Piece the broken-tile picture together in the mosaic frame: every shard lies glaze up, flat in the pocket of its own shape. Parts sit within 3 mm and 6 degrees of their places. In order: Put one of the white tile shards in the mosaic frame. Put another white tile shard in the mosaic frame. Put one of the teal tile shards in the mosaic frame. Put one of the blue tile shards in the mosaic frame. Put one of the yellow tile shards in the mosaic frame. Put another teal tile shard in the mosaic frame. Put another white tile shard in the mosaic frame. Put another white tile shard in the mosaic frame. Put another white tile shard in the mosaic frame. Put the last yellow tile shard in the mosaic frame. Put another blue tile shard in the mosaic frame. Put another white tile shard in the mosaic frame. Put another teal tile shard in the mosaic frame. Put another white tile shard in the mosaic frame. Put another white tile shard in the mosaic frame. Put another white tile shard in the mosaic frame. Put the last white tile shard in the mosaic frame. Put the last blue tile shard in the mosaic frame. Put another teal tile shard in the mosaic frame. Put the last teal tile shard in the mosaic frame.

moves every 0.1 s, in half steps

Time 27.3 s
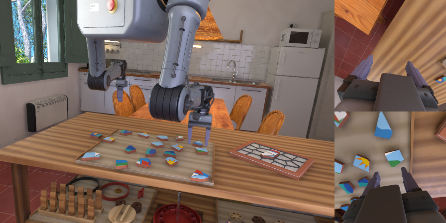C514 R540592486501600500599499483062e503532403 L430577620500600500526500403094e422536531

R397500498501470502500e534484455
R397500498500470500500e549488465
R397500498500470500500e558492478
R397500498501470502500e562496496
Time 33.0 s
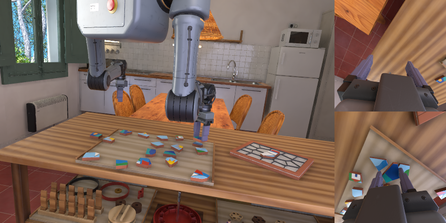C514 R547592504499600500550500413047e514537420 L430577620500600500526500403094e422536530

R567498518499536498500
R566498516499536498500
R566500516500538500500
R564500516500538500500
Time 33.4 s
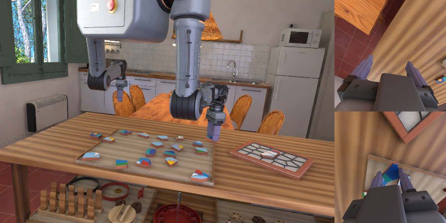C514 R562592508499600500523500403047e518538430 L430577620500600500526500403094e422536530

R563498519500536500500
R566498516501536497500
R566500516501538497500
R564500516500538500500
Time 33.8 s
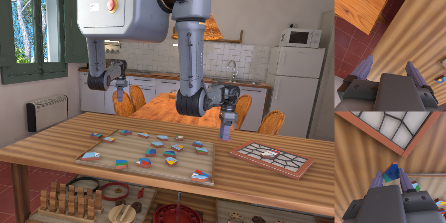C514 R576592512500600500494500400047e523537440 L430577619500600500526500403094e422536530

R565498518500536500500
R567498518500536500500
R564500516500538500500
R564500516499538498500
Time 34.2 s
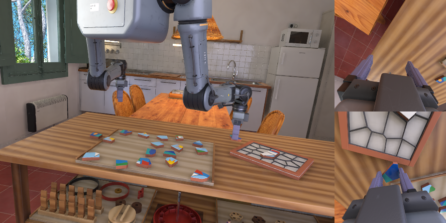C514 R590592516499600500466500406047e530535451 L430577620500600500526500403094e422536530

R564500516499536498500
R567500518500536500500
R567500518500538500500
R567502518499538498500
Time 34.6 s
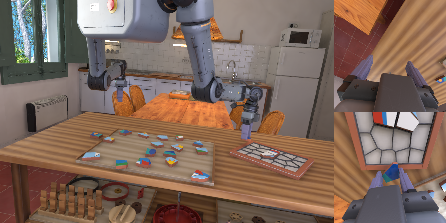C514 R605592520500600500440500420047e538529463 L430577620500600500526500403094e422536530

R564504516499538498500
R557506515500536500500
R550508513502536499500
R536508510501530497500
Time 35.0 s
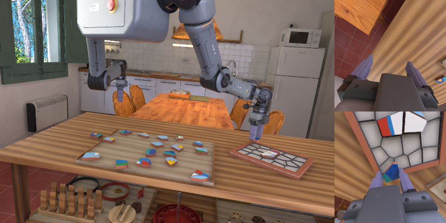C514 R617594523500600500421500439047e547519474 L430577620500600500526500403094e422536530

R519508506499522498500
R510506503500512500500
R503500501500504500500
R500498500
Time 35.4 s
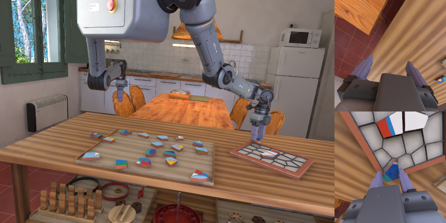C514 R619595523500600500416500446047e550516477 L430577620500600500526500403094e422536530

hold
R500502500
R503512497
R503522497500502500500
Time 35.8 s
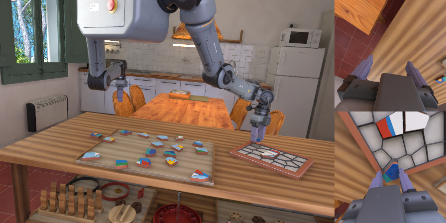C514 R619597523500600500416500446047e550516477 L430577620500600500526500403094e422536531

R502524499
R500520500
R500514500
R500508500500500500510
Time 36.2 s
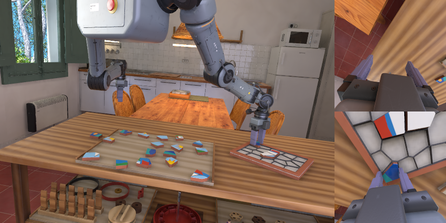C514 R619601523500600500416500446047e551515478 L430577620500600500526500403094e422536531

R500504500500500500507
hold
hold
hold
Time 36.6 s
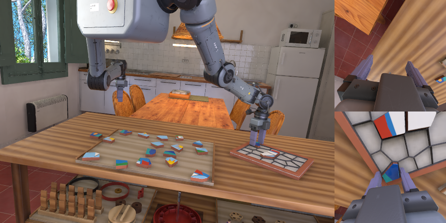C514 R619601523500600500416500446054e551515478 L430577620500600500526500403094e422536531

hold
R500498500
R502488499
R499478498500500500506
R490472497500502500500
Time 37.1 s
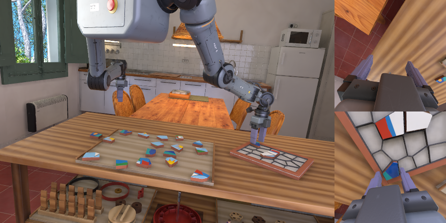C514 R619598523500600500416500446054e551515477 L430577620500600500526500403094e422536531

R475472497500504500500
R456474495500508500500
R437482492500512500500
R419490490498512501500
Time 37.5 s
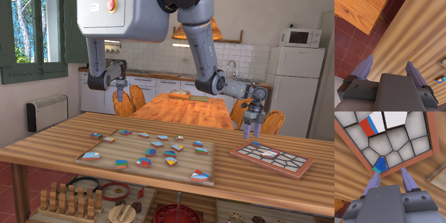C514 R610593522501600500412501452060e543522473 L430577620500600500526500403094e422536531

R406494489498510501500
R401498488500512500500
R401502486501512502500e463536437
R403502485499512503500e472532427
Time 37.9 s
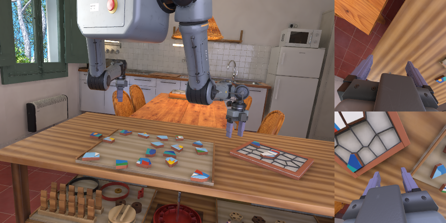C514 R586592519500600501408501460060e533531461 L430577620500600500526500403094e422536531

R403502485498512501500e478526425
R403502485500512500500e480522431
R401504486501512502500e480518437
R401506486499510503500e478512442
